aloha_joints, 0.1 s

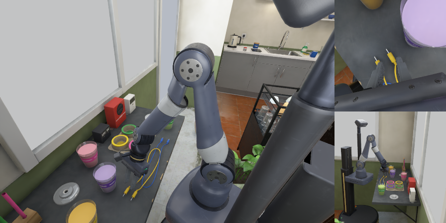R joints -21 26 121 46 33 -108, 321 206 47, 0 41 -91, 100 0 0, 30. Torso joints 503. Base. Camera -34 433 673, 51 -66 -55, -77 -64 5
[-0.373, 0.458, 2.113, 0.809, 0.569, -1.887, 0.27, 0.503, 0.000, 0.000, 0.000]

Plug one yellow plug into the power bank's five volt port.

[-0.392, 0.524, 2.107, 0.899, 0.525, -1.977, 0.27, 0.503, 0.000, 0.000, 0.000]
